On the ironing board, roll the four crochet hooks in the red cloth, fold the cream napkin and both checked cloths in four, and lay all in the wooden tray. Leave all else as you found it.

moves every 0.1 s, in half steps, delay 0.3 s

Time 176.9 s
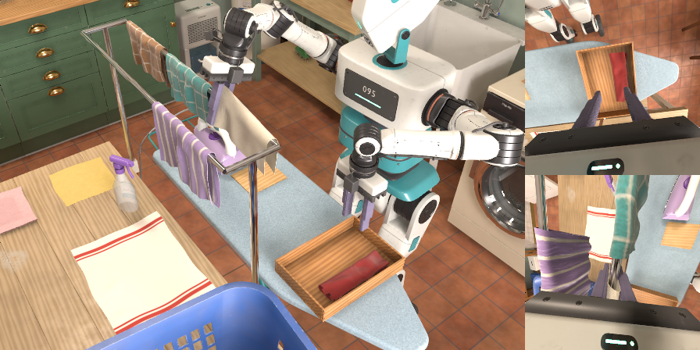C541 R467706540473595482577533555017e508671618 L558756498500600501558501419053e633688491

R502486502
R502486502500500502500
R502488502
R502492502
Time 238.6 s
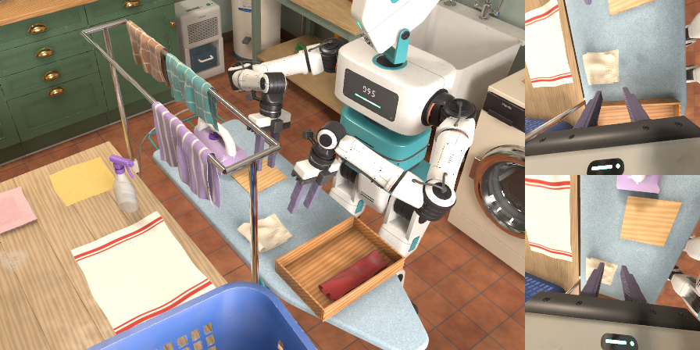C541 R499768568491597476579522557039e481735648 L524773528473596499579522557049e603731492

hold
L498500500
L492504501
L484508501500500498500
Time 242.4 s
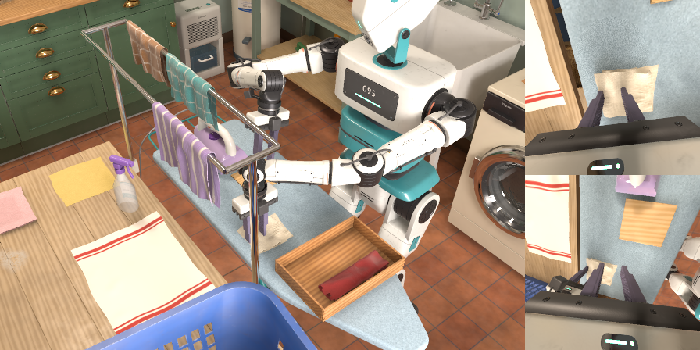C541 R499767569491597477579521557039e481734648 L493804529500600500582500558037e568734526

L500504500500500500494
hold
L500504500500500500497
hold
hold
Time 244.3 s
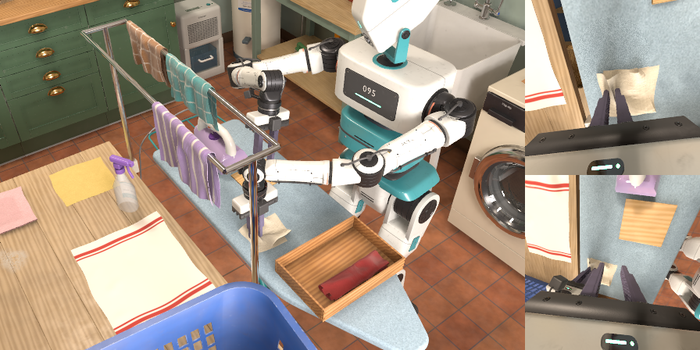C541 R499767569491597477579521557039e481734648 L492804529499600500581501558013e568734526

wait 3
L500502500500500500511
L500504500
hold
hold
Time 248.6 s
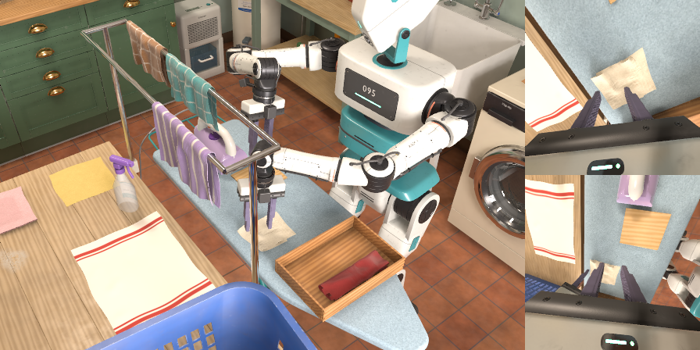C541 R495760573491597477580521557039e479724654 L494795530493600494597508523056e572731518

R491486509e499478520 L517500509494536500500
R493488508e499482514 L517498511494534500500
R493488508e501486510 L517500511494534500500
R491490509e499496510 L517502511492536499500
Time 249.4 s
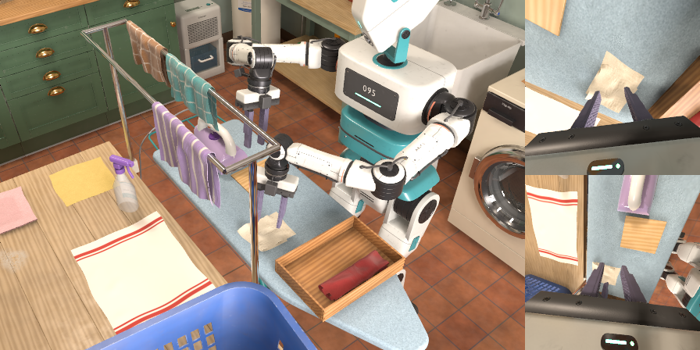C541 R492754577491597477580521557039e479719659 L502795535488599488595508469056e578731511

R493486510e501486516 L519502513494534500500
R493484508e501484512 L517500513494536500500
R491484509e501490510 L519508513492536499500
R491484509e501492508 L519514513492534499500
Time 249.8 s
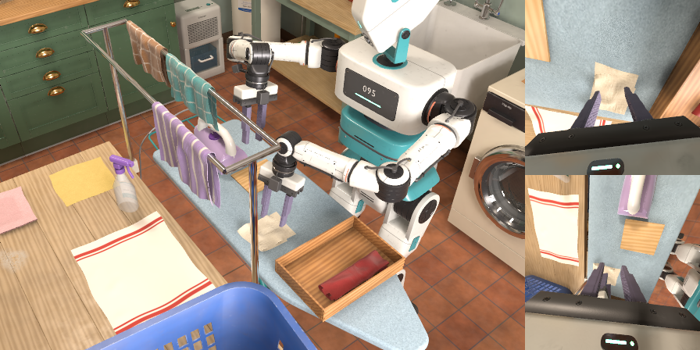C541 R490751579491597477580521557039e480717661 L506795538484598487581505441056e581730508

R493484510 L517524513492530499500
R493486508 L515528513494526500500
R496490504 L511522509496518500500
R498494502e501490508 L506514504496510498500
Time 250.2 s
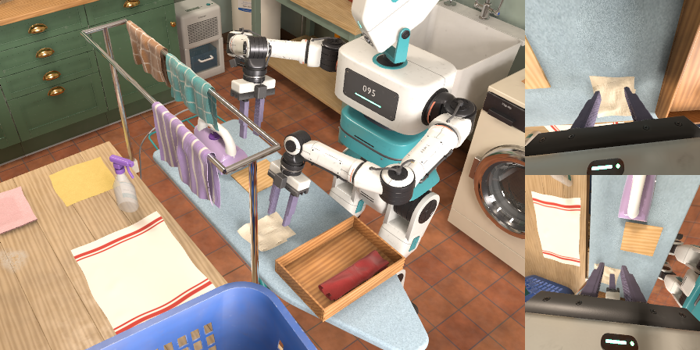C541 R488747581491597477580521557039e480714663 L510797541481597486562501422056e583730505

Re501490508 L502506500
L500502500500502500500
hold
hold
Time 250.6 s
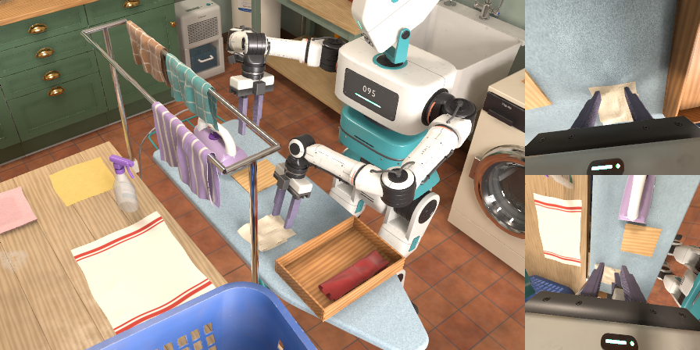C541 R487745582491597477580521557039e480712664 L512802543480597485552497415056e584732505

L500502500
L502504500
L502506500500498500500
L502506500
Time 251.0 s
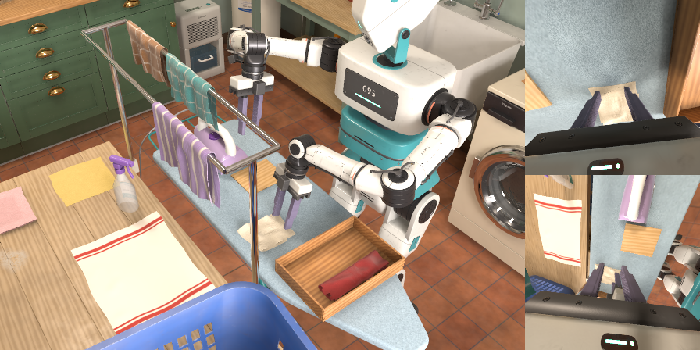C541 R487745582491597477580521557039e480712664 L512802543479597485551498414056e584732505

L502506502
L502504502
hold
hold
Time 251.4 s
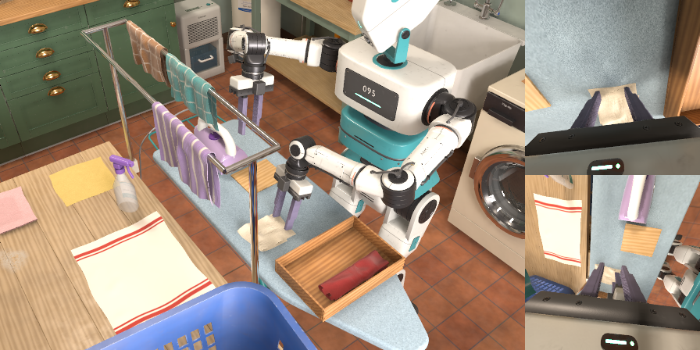C541 R487745582491597477580521557039e480712664 L513803543479597485552498415056e584733505

L500502500
hold
L500502500
L500502500
L500504500
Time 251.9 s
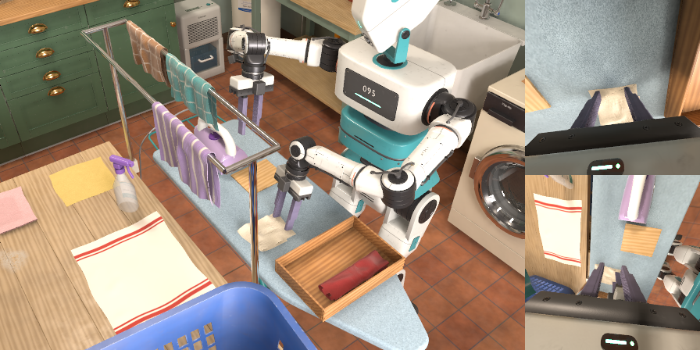C541 R487745582491597477580521557039e480712664 L513804543479597485552498415056e584733505

L498504500
L498506498
R498500500 L496506496
R498500500 L492504493
L491504491
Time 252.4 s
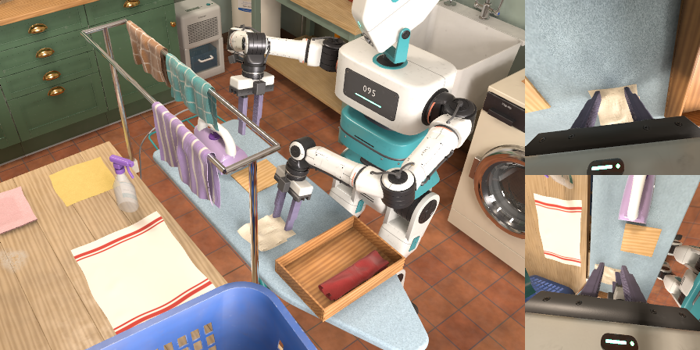C541 R488745582491597477580521557039e480712664 L513804543479597485552498415056e584733505

L491504491
L489502491
L487502489
L487502489
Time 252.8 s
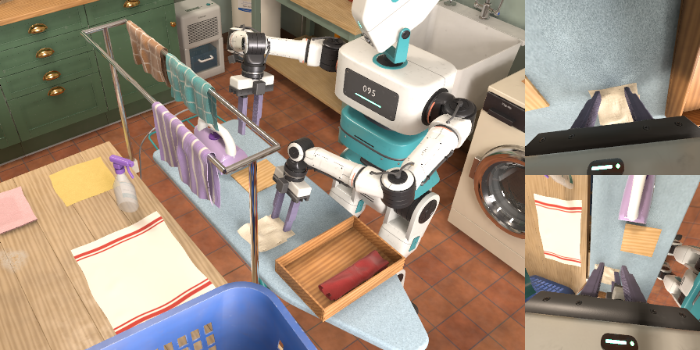C541 R487745582491597477580521557039e480712664 L511804542479597485552498415056e584733505

L489502491
L491502491
L491502491
L491502491
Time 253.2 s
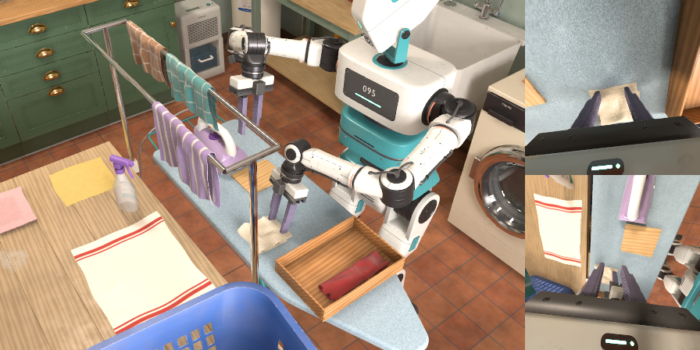C541 R487745582491597477580521557039e480712664 L509804540479597485552498415056e583733506

L492502493
L494502496
hold
hold
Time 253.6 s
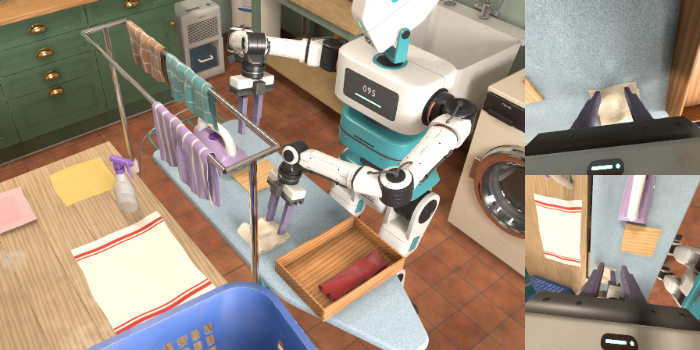C541 R487745582491597477580521557039e480712664 L507804539479597485552498415056e583733506

hold
L500494498
L500486498500498500500
L500474498504496496500
L501468492506496494500
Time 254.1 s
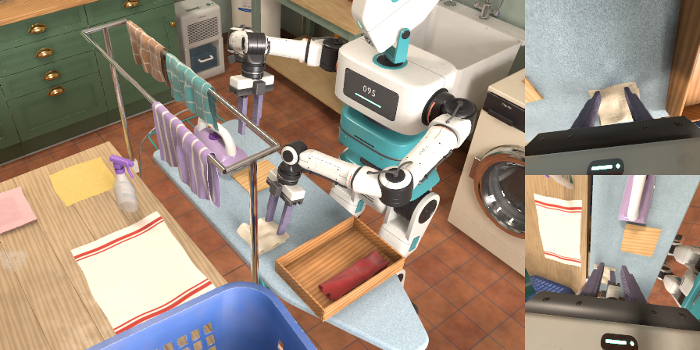C541 R487745582491597477580521557039e480712664 L507804538479597485552498415056e583733506

L498474472511494491500
L495484452513492487500
L490490443515492485500
L488496445515494485500
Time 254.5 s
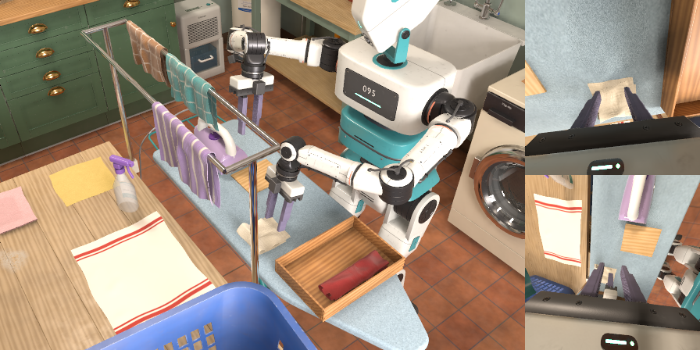C541 R487745582491597477580521557039e480712664 L507799538482598487554499416056e583731506

L489512457511496489500
L490526473507498492500
L493528485504500496500
L496522494502500498500
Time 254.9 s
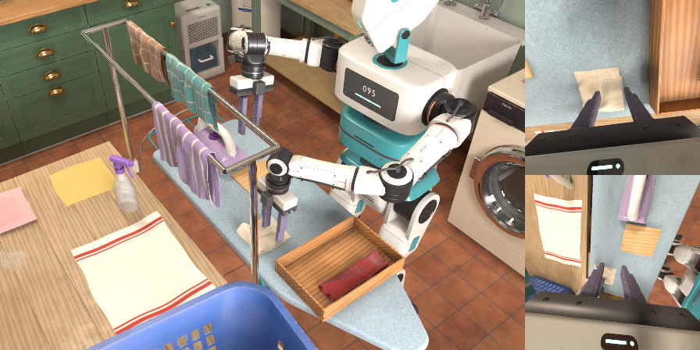C541 R487745582491597477580521557039e480712664 L505797525494600499559502419056e582729506

L498512498
hold
hold
hold
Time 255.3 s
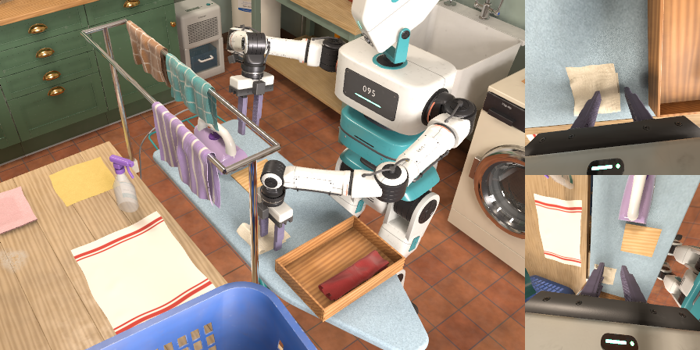C541 R487745582491597477580521557039e480712664 L504802522498600502559503420056e580731509

hold
L500502500
hold
L500504500
hold
L500502500
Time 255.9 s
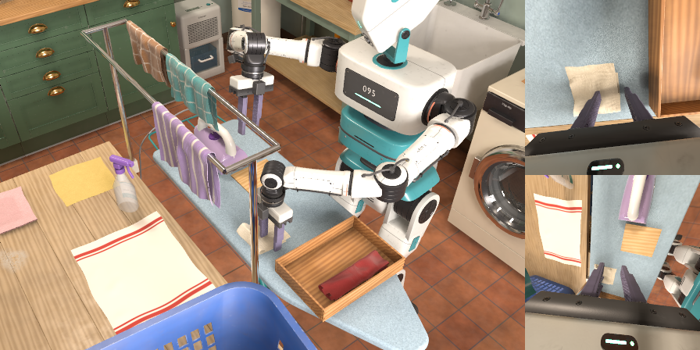C541 R487745582491597477580521557039e480712664 L504802522497600502559503420056e580732509

L500502500
L500504500
L500504502500500500495
L500504502
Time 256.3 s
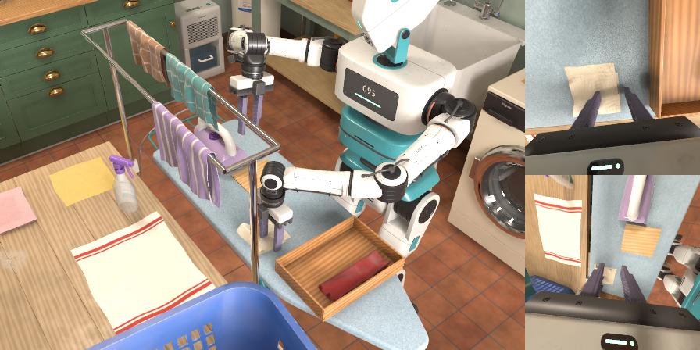C541 R487745582491597477580521557039e480712664 L504803522497600502559503420056e580732509

L500504502502500500491
L498504502
L498502502500500500486
L498500504500500500500
